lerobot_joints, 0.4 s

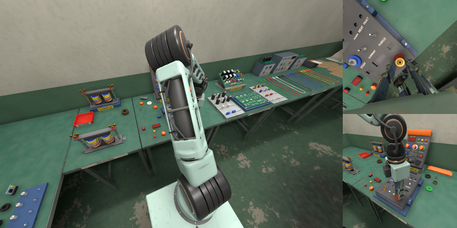R joints -5 39 -45 107 37 50 155, 444 -233 94, 0 1 -100, -56 -83 -1, 30. Torso joints 324. Base. Camera -5 105 681, 64 -26 -72, -37 -93 0
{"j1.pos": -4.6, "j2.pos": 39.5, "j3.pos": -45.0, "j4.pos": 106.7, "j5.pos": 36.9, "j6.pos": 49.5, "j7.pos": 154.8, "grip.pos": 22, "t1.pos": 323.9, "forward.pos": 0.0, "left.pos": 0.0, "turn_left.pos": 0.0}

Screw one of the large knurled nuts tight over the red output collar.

{"j1.pos": -5.0, "j2.pos": 40.1, "j3.pos": -45.6, "j4.pos": 106.4, "j5.pos": 36.6, "j6.pos": 50.0, "j7.pos": 156.9, "grip.pos": 15, "t1.pos": 323.9, "forward.pos": 0.0, "left.pos": 0.0, "turn_left.pos": 0.0}
